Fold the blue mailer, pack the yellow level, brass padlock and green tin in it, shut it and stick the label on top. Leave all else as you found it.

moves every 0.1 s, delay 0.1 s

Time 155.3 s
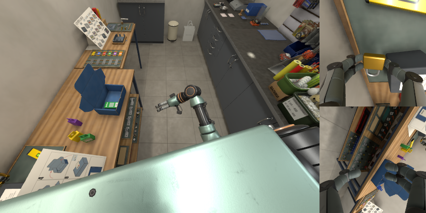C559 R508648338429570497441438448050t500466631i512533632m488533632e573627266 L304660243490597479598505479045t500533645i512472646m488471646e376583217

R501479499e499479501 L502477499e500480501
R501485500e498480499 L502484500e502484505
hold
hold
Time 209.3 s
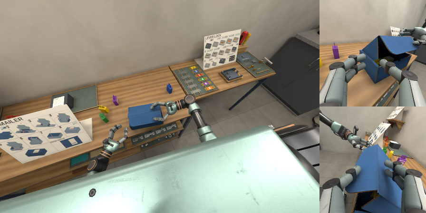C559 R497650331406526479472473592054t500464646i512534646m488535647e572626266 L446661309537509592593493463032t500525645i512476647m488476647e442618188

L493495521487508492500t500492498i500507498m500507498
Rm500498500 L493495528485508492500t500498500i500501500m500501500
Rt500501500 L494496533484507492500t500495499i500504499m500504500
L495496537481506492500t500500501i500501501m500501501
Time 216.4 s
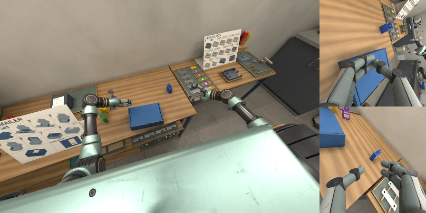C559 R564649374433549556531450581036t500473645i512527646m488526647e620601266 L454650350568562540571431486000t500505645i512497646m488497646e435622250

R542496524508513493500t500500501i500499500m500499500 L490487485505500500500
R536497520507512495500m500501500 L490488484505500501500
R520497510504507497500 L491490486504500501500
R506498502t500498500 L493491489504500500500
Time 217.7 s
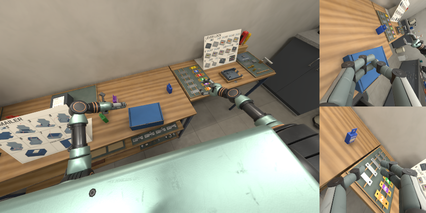C559 R584648387452547574541437566035t500473646i512525646m488525646e624597268 L448642341567558546572434478000t500505645i512497646m488497646e428624238

R499499499 L499500499
hold
L499499499
B500502504
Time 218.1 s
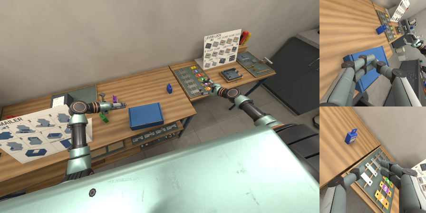C559 R584648386452547574541437566035t500473646i512525646m488525646e624597268 L448642341567558546572434478000t500505645i512497646m488497646e428624238

B501509514
B501518529
B502527545
B502535558
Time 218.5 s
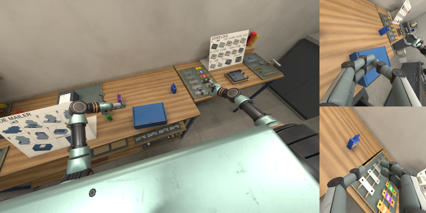C559 R583648386452547574541437566035t500473646i512525646m488525646e623597266 L447642341567558546572434478000t500505645i512497646m488497646e427623240

B502540566
B502543571
B502543574
B502542572
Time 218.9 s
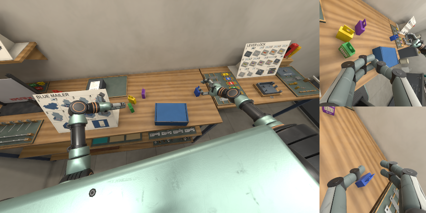C559 R584648386452547574540437566035t500473646i512525646m488525646e628597264 L448642341567558546572434478000t500505645i512497646m488497646e431623240

B501538565
B501533556
B501526544
B501517530
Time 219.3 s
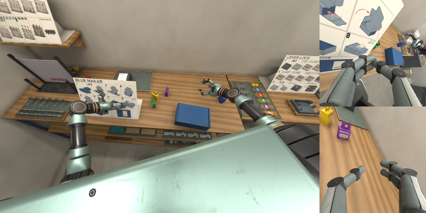C559 R585647386452547574540437566035t500473646i512525646m488525646e627597266 L449642341568558546572434478000t500505645i512497646m488497646e431623240

B501508514
L503499500500500501500 B504504509
B511508519
B519515536
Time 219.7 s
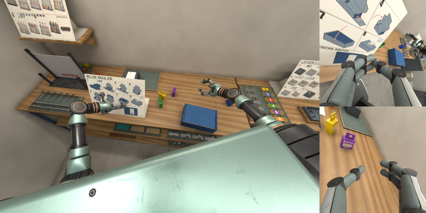C559 R584648387452547574541437566035t500473646i512525646m488525646e624597267 L448642341567558546572434477000t500505645i512497646m488497646e428624239

B526522551
B532527562
B536531570
B537532573
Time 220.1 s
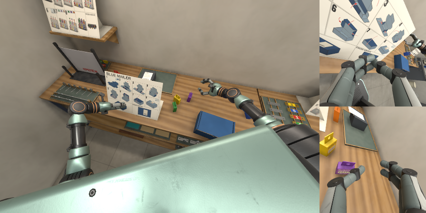C559 R583648387452547574541437566035t500473646i512525646m488525646e626597263 L447642341567558546572434478000t500505645i512497646m488497646e430623239

B535532571
L503497496 B533530567
B528525558
B523519547
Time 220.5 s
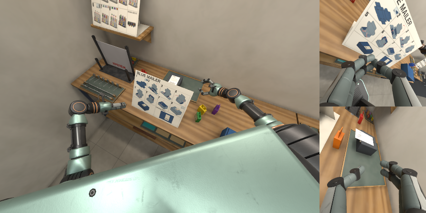C559 R584648386452547574541437566035t500473646i512525646m488525646e627597263 L448642340567558546572434478000t500505645i512497646m488497646e431623238

B515513531
B507506514
hold
hold
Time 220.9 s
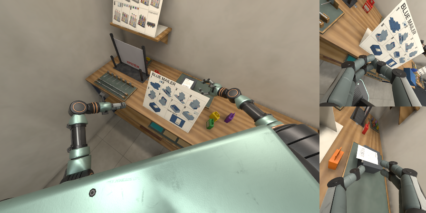C559 R585648386452547574540437566035t500473646i512525646m488525646e626596266 L449643340568558546572434478000t500505645i512497646m488497646e430623237

hold
hold
hold
hold
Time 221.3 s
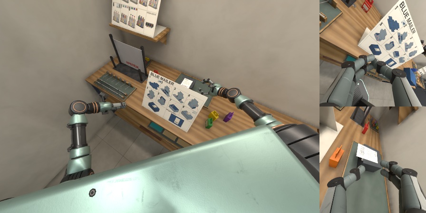C559 R584648387452547574541437566035t500473646i512525646m488525646e623597268 L448642341567558546572434478000t500505645i512497646m488497646e428624239

hold
hold
hold
hold
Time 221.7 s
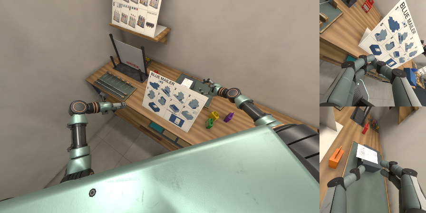C559 R584648387452547574541437566035t500473646i512525646m488525646e624597268 L448642341567558546572434478000t500505645i512497646m488497646e428624238

R494511507
R487523514500499500500
R483528515
R485526512500499500500
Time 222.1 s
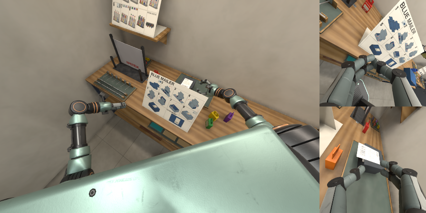C559 R581654391451547574540437567035t500473646i512525646m488525646e617603270 L448642341567558546572434478000t500505645i512497646m488497646e428624239

R487523509
R487521507
R486517507
R486513508
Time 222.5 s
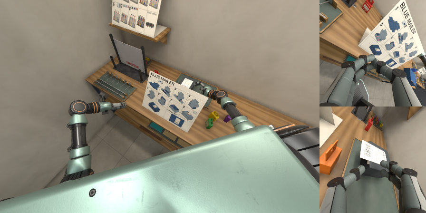C559 R575664395451547573540437567035t500473646i512525646m488525646e605611275 L448642341567558546572434478000t500505645i512497646m488497646e428624238

R486507509
R487502508
R487499508
R488499508
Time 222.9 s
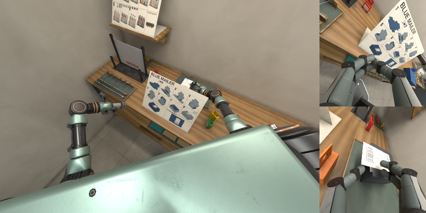C559 R569667398451547573540437567035t500473646i512525646m488525646e598614279 L448642341567558546572434478000t500505645i512497646m488497646e429624238

R488499508
R489499508
R493499504
R497498501
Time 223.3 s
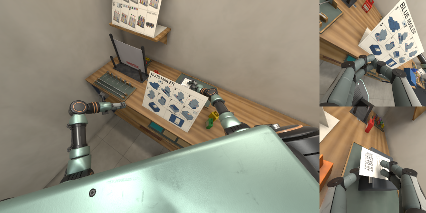C559 R565668402451547573540437567035t500473646i512525646m488525646e594615283 L448642341567558546572434478000t500505645i512497646m488497646e429624238

hold
hold
hold
hold
hold
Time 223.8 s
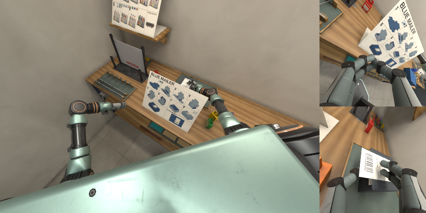C559 R564667403451547573540437567035t500473646i512525646m488525646e593615284 L448642341567558546572434478000t500505645i512497646m488497646e429624238

hold
R500498499t500502500i500499500m500499500
R499497498t500506498i500497499m500497499
R499497497t500505500i500496500m500496500
R498497497t500504500m500496500
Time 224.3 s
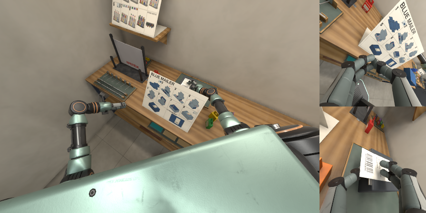C559 R564667402451547573540437567030t500477645i512523646m488524646e593615283 L448642341567558546572434478000t500505645i512497646m488497646e429624238

R498497497t500503501i500497501m500497501
R498498497t500504500i500496500m500496500
R498498497t500504500i500496500m500496500
R498497497t500505500i500495500m500495500
